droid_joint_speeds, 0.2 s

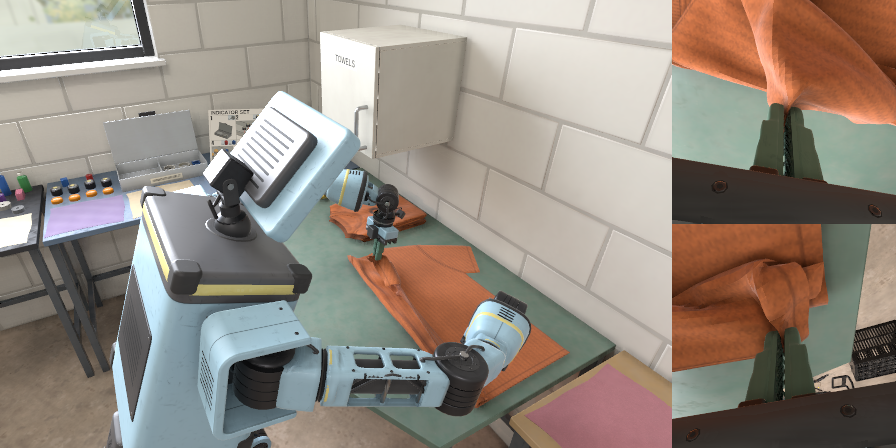R joints 100 28 -90 57 -85 99 29, 549 -263 57, -39 -1 -92, 0 -100 1, 4. L joints 115 26 -106 64 -77 84 35, 596 222 115, -13 0 -99, 0 -100 0, 4. Torso joints 442. Base. Camera -73 -733 950, 41 75 -52, 88 -48 -1

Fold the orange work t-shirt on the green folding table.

[0.00, 0.00, 0.00, 0.00, 0.00, 0.00, 0.01, 0.99, 0.01, 0.01, 0.00, 0.03, 0.01, 0.01, 0.01, 1.00, 0.000, 0.000, 0.000, 0.00]
